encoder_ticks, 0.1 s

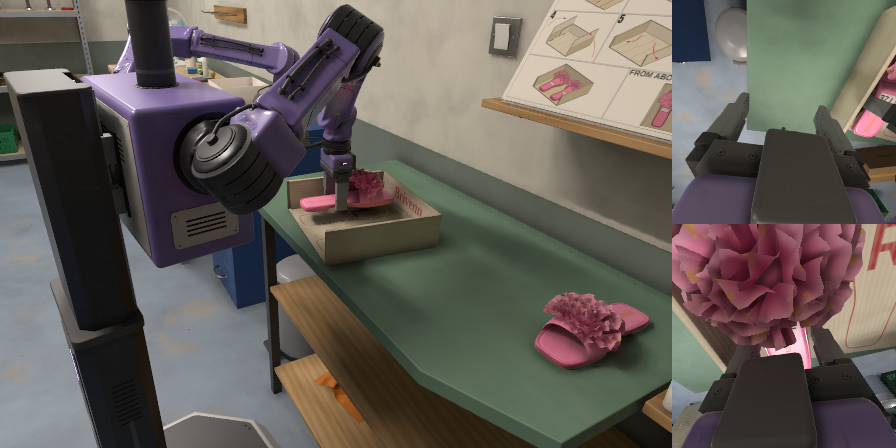R joints 126 -10 44 85 -21 -62 94, 462 59 869, -1 0 -100, -28 -96 1, 72. L joints 139 61 43 113 -51 -85 57, 495 287 966, 17 -3 -98, -18 -98 0, 94. Torso joints 698. Base. Camera -194 -826 1335, 54 72 -44, 81 -59 2
3479,1936,2549,3020,1810,1338,3117,72,3629,2742,2539,3334,1463,1079,2693,94,698,0,0,2048

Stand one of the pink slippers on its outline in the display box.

3447,1919,2529,3013,1782,1379,3113,64,3630,2743,2539,3334,1464,1078,2693,94,698,0,0,2048
